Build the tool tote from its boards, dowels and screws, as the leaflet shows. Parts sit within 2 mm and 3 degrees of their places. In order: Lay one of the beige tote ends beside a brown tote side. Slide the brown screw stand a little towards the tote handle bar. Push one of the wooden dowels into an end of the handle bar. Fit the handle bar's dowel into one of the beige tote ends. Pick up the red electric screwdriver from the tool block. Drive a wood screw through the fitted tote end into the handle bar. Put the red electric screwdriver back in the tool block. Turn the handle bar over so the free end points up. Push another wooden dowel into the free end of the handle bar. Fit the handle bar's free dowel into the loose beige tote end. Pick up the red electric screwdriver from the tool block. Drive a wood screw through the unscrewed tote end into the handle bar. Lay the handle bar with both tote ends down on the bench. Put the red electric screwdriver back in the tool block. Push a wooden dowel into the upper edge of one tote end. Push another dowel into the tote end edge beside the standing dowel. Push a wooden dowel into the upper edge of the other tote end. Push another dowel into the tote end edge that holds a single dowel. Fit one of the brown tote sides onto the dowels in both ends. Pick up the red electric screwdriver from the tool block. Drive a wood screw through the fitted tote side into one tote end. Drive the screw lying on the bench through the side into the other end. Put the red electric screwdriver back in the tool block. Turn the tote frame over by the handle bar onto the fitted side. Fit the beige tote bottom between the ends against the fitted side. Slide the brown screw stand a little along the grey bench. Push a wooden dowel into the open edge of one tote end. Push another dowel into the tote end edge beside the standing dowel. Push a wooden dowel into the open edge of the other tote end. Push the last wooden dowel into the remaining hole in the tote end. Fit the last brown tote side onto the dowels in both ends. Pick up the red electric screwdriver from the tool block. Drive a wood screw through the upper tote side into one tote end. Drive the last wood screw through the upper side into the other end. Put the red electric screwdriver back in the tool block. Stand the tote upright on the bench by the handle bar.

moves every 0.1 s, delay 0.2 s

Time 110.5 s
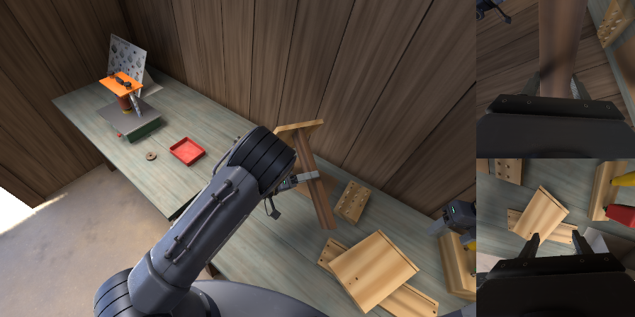C550 R637647302500600500596500471066e595544252 L562645351596500527489591540060e511573306 E512549

R444495512500497501500 L484485508483497494500e482487504
R449496512500496500500 L484486507483498494500e482488504
R462497508 L486488506484498494500e483490504
R474497505500498500500 L487489507484498494500e483492505
R487498502 L487490507484498493500e483492505
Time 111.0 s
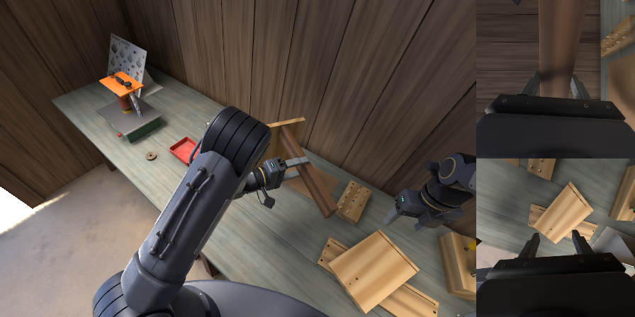C550 R608645310500600500598500478066e589540249 L554638356595500531500600501060e499565309 E512549

R495499500500499501500 L485491507483497493500e482493505
L485493507483497493500e484494505
L486493507484498493500e485496505
L486496507484498492500e485498507
L484498508483498492500e484499508
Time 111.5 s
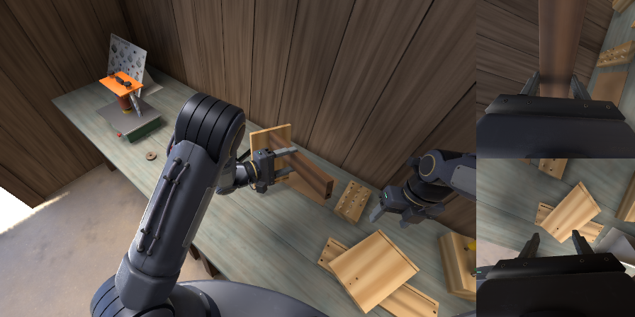C550 R603645311500600500598500479066e589540249 L547634360593500536513593466060e490561312 E512549

L484500508482498492500e485500508
L486501507484498493500e488501507
R499499499 L487504506484497492500e489504509
L486507506483497492500e489507511
L486512506481498491500e490510513
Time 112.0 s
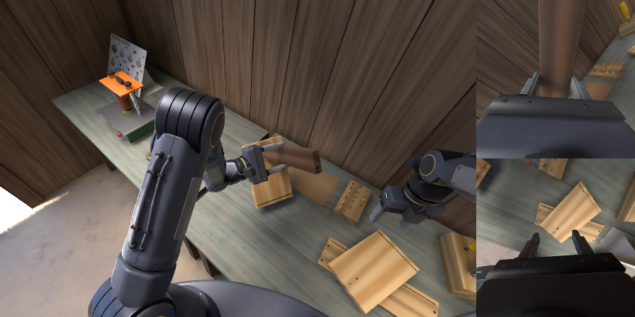C550 R603645311500600500598500479066e589540249 L539635364592499539527573438060e482561316 E512549

L487514507481498491500
L488516506483497492500
L489518505484497492500
L488526505481498490500
L488534505478498489500
